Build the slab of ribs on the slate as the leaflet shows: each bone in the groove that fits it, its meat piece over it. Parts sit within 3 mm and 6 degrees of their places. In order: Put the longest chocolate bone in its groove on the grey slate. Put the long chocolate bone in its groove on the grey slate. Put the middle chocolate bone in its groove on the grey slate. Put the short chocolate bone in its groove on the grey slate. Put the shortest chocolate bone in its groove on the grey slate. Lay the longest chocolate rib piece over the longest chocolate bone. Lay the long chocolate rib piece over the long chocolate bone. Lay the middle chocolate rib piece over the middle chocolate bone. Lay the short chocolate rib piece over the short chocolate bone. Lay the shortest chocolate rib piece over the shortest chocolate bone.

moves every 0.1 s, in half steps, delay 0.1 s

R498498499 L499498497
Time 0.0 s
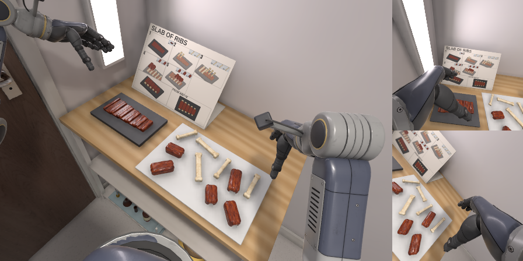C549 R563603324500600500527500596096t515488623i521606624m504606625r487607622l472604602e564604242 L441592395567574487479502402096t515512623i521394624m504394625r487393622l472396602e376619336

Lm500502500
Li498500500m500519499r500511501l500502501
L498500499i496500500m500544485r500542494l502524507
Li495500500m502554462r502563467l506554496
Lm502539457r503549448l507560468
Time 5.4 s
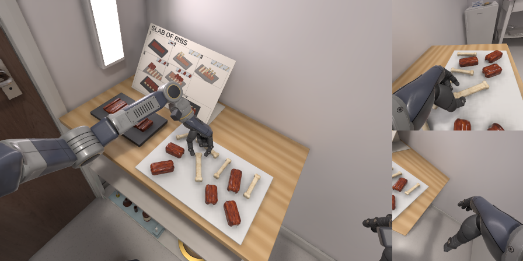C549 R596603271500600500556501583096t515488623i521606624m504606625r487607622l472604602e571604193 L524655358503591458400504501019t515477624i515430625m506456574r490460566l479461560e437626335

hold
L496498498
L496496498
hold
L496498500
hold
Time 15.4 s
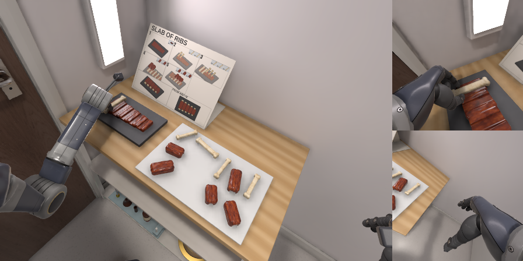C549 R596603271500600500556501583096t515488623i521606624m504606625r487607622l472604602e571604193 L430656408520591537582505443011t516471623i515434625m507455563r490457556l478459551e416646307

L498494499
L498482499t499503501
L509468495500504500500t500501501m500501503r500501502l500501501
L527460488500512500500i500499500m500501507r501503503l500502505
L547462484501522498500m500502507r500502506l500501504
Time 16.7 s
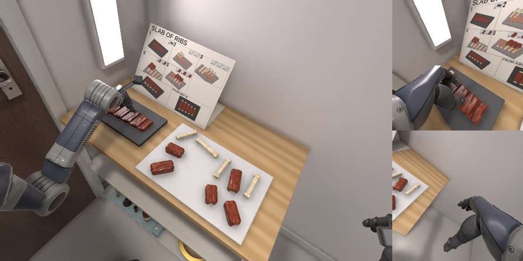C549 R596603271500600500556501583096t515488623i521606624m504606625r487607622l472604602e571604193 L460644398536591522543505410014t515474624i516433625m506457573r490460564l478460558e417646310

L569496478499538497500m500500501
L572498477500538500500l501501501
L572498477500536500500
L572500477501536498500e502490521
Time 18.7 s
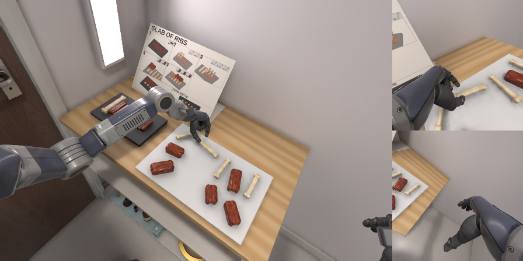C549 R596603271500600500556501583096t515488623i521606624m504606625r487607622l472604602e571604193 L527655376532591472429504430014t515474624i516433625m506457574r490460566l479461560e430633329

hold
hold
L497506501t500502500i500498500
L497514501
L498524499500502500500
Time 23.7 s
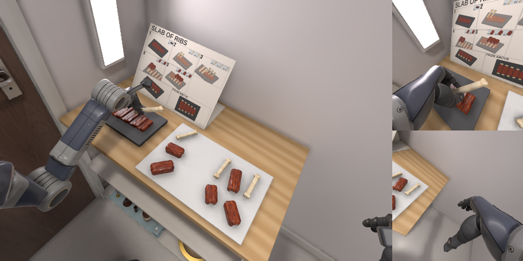C549 R596603271500600500556501583096t515488623i521606624m504606625r487607622l472604602e571604193 L463644396533592519543503410005t515467624i516439625m507455563r490457556l478458551e417644312

L438506516499462502500t501491497i501509497e497500501
L438508516499462502500t501491498i501508498
L440510517499464502500
L443514516499462502500
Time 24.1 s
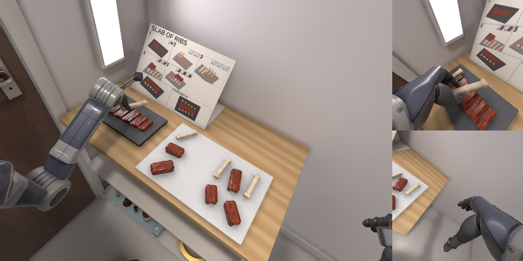C549 R596603271500600500556501583096t515488623i521606624m504606625r487607622l472604602e571604193 L449646400526593527566503425005t515467624i515439625m507455563r490457556l478458551e417644312

L448518514499464502500
L458520510499468502500
L469522506500476500500
L481526503500488500500
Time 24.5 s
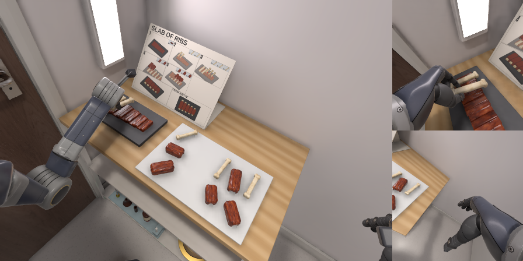C549 R596603271500600500556501583096t515488623i521606624m504606625r487607622l472604602e571604193 L440650403518593532582503443005t515467625i515438626m507455563r490457556l478458551e418644313

L491522500
hold
hold
hold
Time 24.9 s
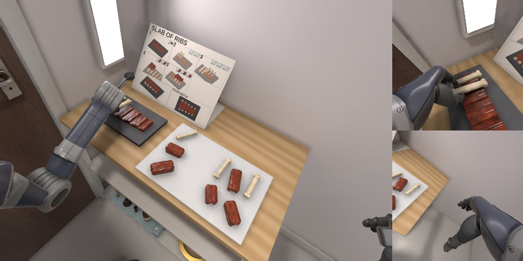C549 R596603271500600500556501583096t515488623i521606624m504606625r487607622l472604602e571604193 L439653403517593532583503444005t515467625i515438626m507455563r490457556l478458551e418645312

L498502499505500498500
L499506497508500497500
L500510496512502497500
L501512498515502496500
L501512498509502495500
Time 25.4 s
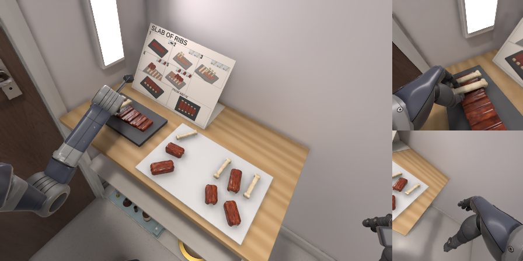C549 R596603271500600500556501583096t515488623i521606624m504606625r487607622l472604602e571604193 L439655403520590538583506444005t515467625i515438626m507455563r490457556l478458551e417647306

L498508499
hold
hold
L498502499t500493498i501508498
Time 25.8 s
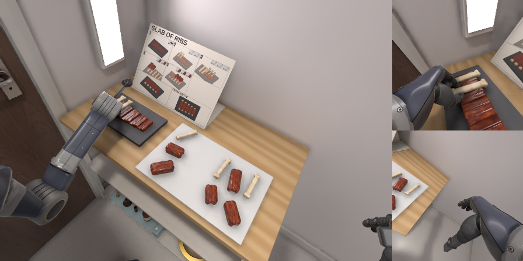C549 R596603271500600500556501583096t515488623i521606624m504606625r487607622l472604602e571604193 L439656403521589540582506444005t516467625i515438626m507455563r490457556l478458551e417647304

Lt500498499i500503499
Lt500501500i500499500
Lt500502500i500498500
Lt500504500i500497500
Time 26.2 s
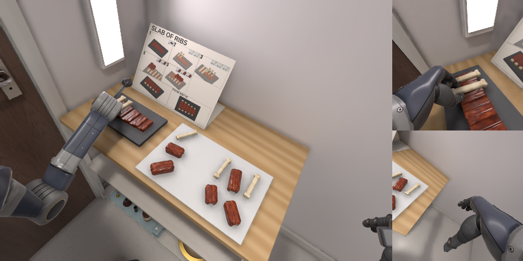C549 R596603271500600500556501583096t515488623i521606624m504606625r487607622l472604602e571604193 L439656403521589540582506444006t516467624i515437626m507455563r490457556l478458551e417647304

Lt500505500i500496499
Lt500506501i500497500
Lt499506501i500499500
L499498497
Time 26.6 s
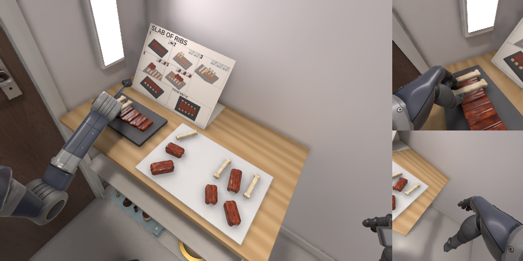C549 R596603271500600500556501583096t515488623i521606624m504606625r487607622l472604602e571604193 L439656403521589540582506444011t517470624i515433626m507455563r490457556l478458551e417647304

L499488497t498505501
L503476497t498504500
L516466489499508502500t500501500m500501504r500501502l500501501
L530466481497516503500t500498500m500501506r500500504l501502505
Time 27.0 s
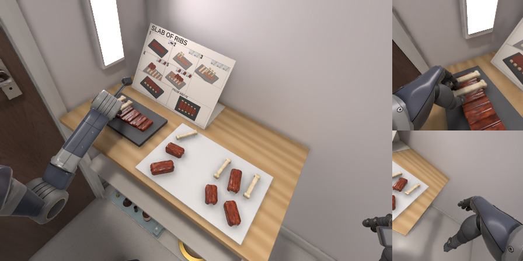C549 R596603271500600500556501583096t515488623i521606624m504606625r487607622l472604602e571604193 L440653402521589540582506443016t515475625i515433626m507455563r490457556l478458551e418647306

L542472475494526504500t500498500m500501504r500501504l500501504
L546480475493532506500m500502505r500502506l501502504e494498508
L547486473492536508500m500501504l501502503
L545488472492536508500m500501504r500500503l501501503
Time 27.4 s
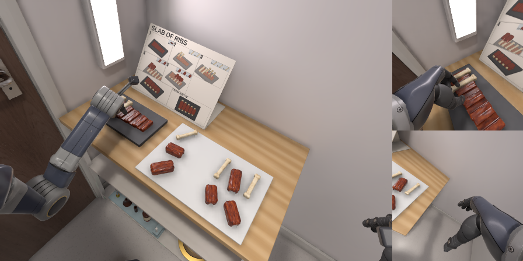C549 R596603271500600500556501583096t515488623i521606624m504606625r487607622l472604602e571604193 L450648397525592531568506427013t515473625i515433626m507457570r490459562l479461556e417646308

L548490471494536508500r500500502
L550492472494536508500m500500502r500500502l500500501
L552492471494536508500l500500501
L551492470494536508500l500500501
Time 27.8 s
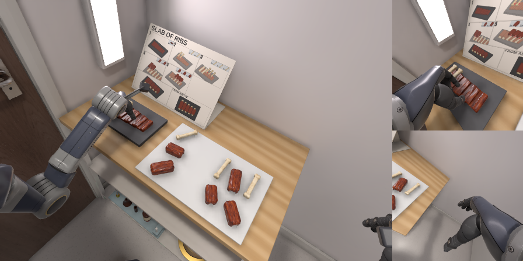C549 R596603271500600500556501583096t515488623i521606624m504606625r487607622l472604602e571604193 L461646390526595519545506411013t515473625i515433626m507458573r490459565l479461558e418646309

L551494470496536509500m499499501
L551494470498536510500
L551494470498536510500
L553494469498536510500e502490521
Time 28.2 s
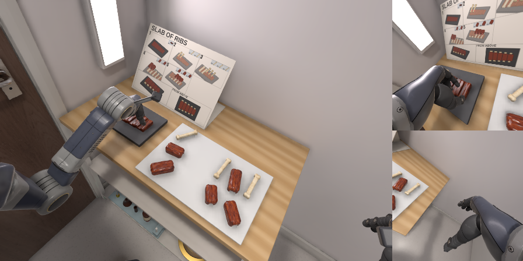C549 R596603271500600500556501583096t515488623i521606624m504606625r487607622l472604602e571604193 L471645384523597511522506403013t515473625i515433626m506457574r490459566l479461559e419645311

L553496469498536510500e503490523
L553498469498536510500e506490520
L554498467500536509500e509490519
L553496469502536510500
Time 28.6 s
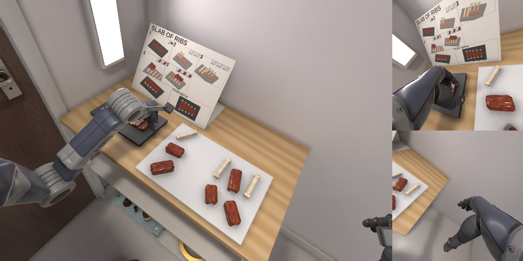C549 R596603271500600500556501583096t515488623i521606624m504606625r487607622l472604602e571604193 L484644377516599504494505400013t515473625i515433626m506457574r490459566l479461559e420643315

L551498468502536510500
L554496467502536510500
L554498467503536508500
L551498468503536508500
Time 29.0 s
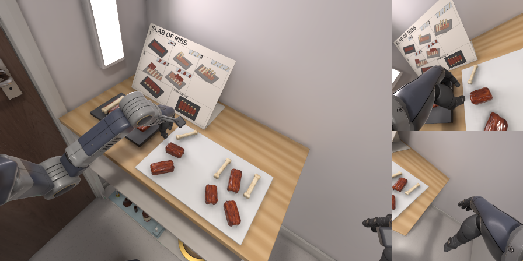C549 R596603271500600500556501583096t515488623i521606624m504606625r487607622l472604602e571604193 L496644369509600502466505406013t515473625i515433626m506457574r490459566l479461559e423641320

L552500466503536508500
L552498466505536509500
L552500466506536507500
L552500466506536507500
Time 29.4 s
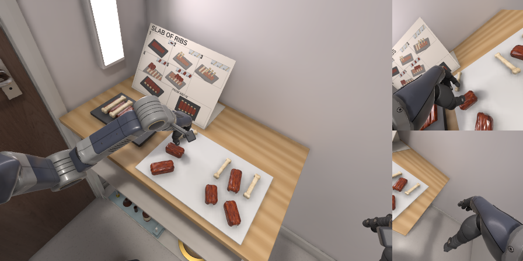C549 R596603271500600500556501583096t515488623i521606624m504606625r487607622l472604602e571604193 L509644361502600504438504421013t515473625i515433626m506457574r490459566l479461559e429637324

L552500466508536508500e519480522
L551500468508536506500
L550502467508536506500
L550502466508536506500
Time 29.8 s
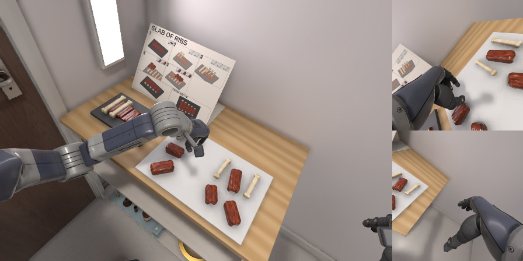C549 R596603271500600500556501583096t515488623i521606624m504606625r487607622l472604602e571604193 L521644354498600510419504442013t515473625i515433626m506457574r490459566l479461559e434633329

L550502467509536504500
L550502467508536501500
L548502467508536501500
L547502468510536502500
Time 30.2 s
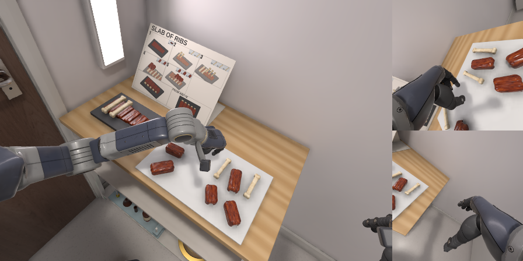C549 R596603271500600500556501583096t515488623i521606624m504606625r487607622l472604602e571604193 L533645347498599517406504467013t515473625i515433626m506457574r490459566l479461559e440629331

L547504468510536502500
L547504468511536500500
L545506468511536500500e525482509
L544506469509534500500e525480509
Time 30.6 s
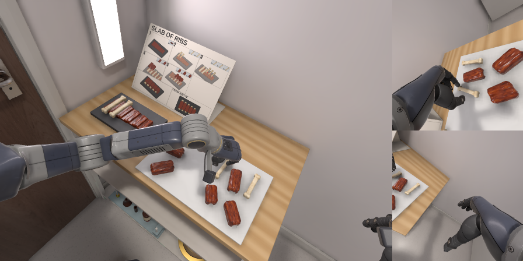C549 R596603271500600500556501583096t515488623i521606624m504606625r487607622l472604602e571604193 L544646340502597525400503495013t515473625i515433626m506457574r490459566l479461559e446625332

L543506471510534498500
L542508469510536498500
L542508470510536498500
L539508471511536496500
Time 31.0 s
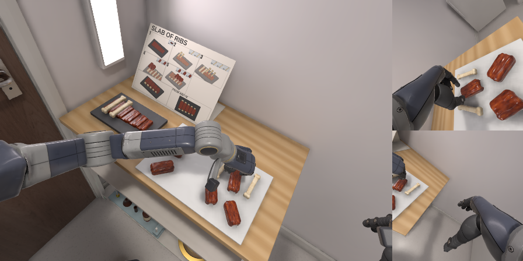C549 R596603271500600500556501583096t515488623i521606624m504606625r487607622l472604602e571604193 L555648334510595531402503522013t515473625i515433626m506457574r490459566l479461559e452622332

L536512474509536495500
L532512477509534495500
L519506487506520496500
hold
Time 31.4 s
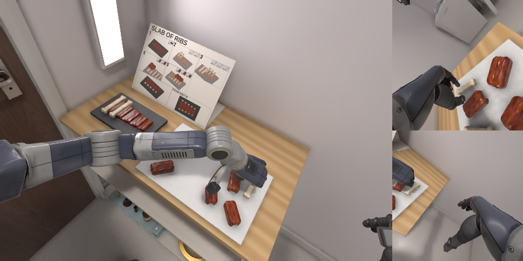C549 R596603271500600500556501583096t515488623i521606624m504606625r487607622l472604602e571604193 L563651329520592534411503546013t515473625i515433626m506457574r490459566l479461559e456620331

hold
hold
hold
hold
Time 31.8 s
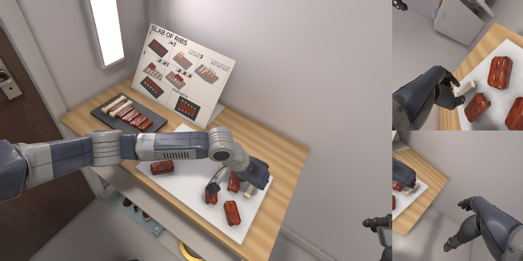C549 R596603271500600500556501583096t515488623i521606624m504606625r487607622l472604602e571604193 L563651329521592534412503547013t515473625i515433626m506457574r490459566l479461559e455620331

L496500498500502500500
hold
hold
hold
L508506492503512499500
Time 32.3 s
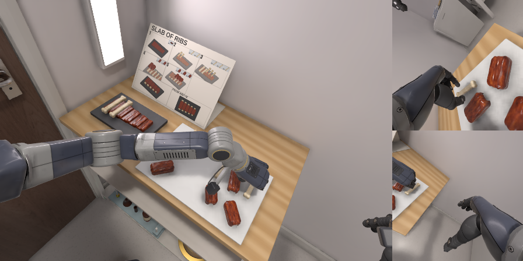C549 R596603271500600500556501583096t515488623i521606624m504606625r487607622l472604602e571604193 L563651329521592534412503547013t515473625i515433626m506457574r490459566l479461559e455620332

L517514486506522496500
L516520489503516497500
L507522494
L502514496
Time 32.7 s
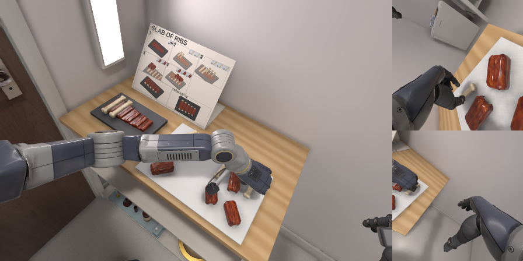C549 R596603271500600500556501583096t515488623i521606624m504606625r487607622l472604602e571604193 L566654327526591533417503556013t515473625i515433626m506457574r490459566l479461559e457620331

hold
hold
hold
L496504500501500498500
L496512500
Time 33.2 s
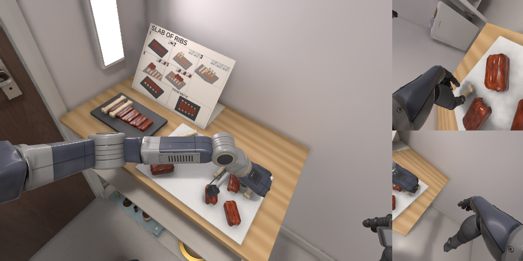C549 R596603271500600500556501583096t515488623i521606624m504606625r487607622l472604602e571604193 L567656326526591533418503557013t515473625i515433626m506457574r490459566l479461559e457620330

L496522500
L496526498
L496522498501502498500
L496514498
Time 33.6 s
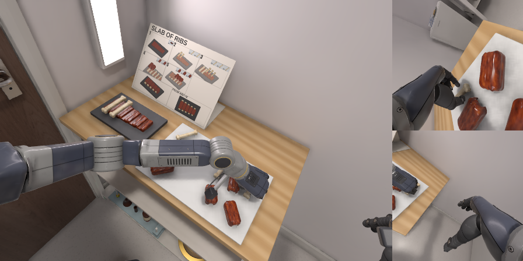C549 R596603271500600500556501583096t515488623i521606624m504606625r487607622l472604602e571604193 L567660326526590533418503557013t515473625i515433626m506457574r490459566l479461559e456622329

L497506501
L498500499
hold
hold
Lt500494500i500505500
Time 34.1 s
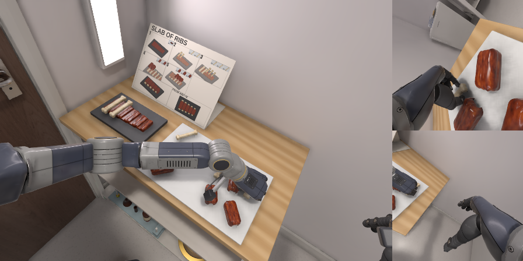C549 R596603271500600500556501583096t515488623i521606624m504606625r487607622l472604602e571604193 L567662326527590533418504557013t515473625i515433626m506457574r490459566l479461559e456623328

hold
Lt500493500i500506500
Lt500494500i500506500
Lt500494500i500506500
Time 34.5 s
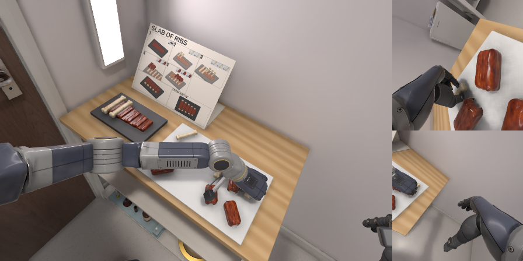C549 R596603271500600500556501583096t515488623i521606624m504606625r487607622l472604602e571604193 L567662326527590533418504557005t515468625i515438626m506457574r490459566l479461559e456623328

Lt501494498i501505498
Lt501487495i502512495m500500498r500500498l500499498
Lt502480492i503519492m500500497r500500497l501500497
Lt502479492i503520492r500500497l501499497
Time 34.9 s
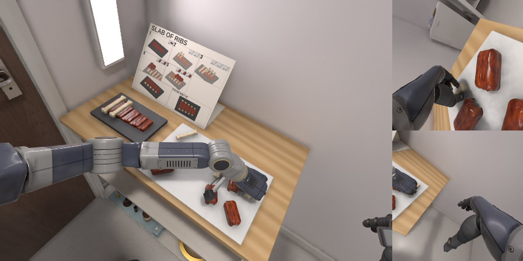C549 R596603271500600500556501583096t515488623i521606624m504606625r487607622l472604602e571604193 L567662326527590533418504557002t515466625i516440625m506456572r490459564l479461557e456623328

Lt502479492m500500497r500500497l501499497
Lm500500497r500500497
Lm500500497r500500497l500500498
Lm500500497r500500497l500500498
L497492501
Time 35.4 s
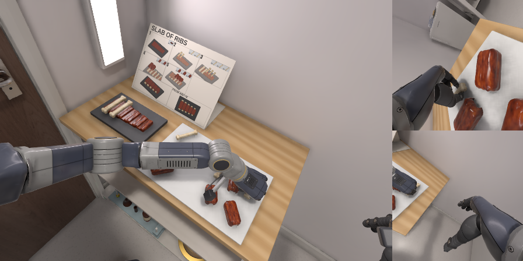C549 R596603271500600500556501583096t515488623i521606624m504606625r487607622l472604602e571604193 L567662326527590533418504557002t515465624i516440625m506456569r490459560l479460554e456623328

L497478501m500500497r500499497l500499498
L483462508e493488516
L461450520m500500497e473490525
L439448534497500501500m500500497r499499499l500499499e455500528
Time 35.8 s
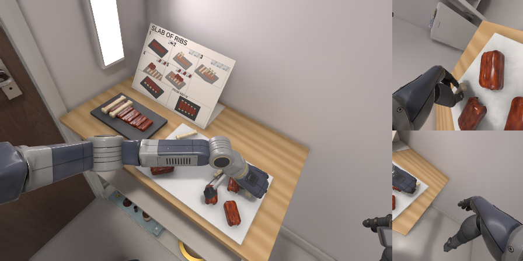C549 R597603271500600500556501583096t515488623i521606624m504606625r487607622l472604602e571604193 L565658327527590534418504557002t515465624i516440625m506456566r490459557l479459552e455622330

L421456546e440508526
L408466553e431512522
L404474553499500502500
L404480553498498504500
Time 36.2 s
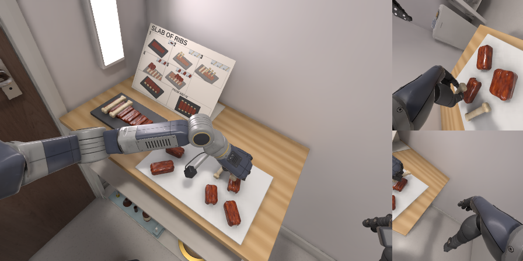C549 R596603271500600500556501583096t515488623i521606624m504606625r487607622l472604602e571604193 L547648338527590533418504557002t515465624i516440625m506456563r490458556l478458551e438624336

L405484556
L404488558497500501500
L403490555
L403492555498500504500e437504498
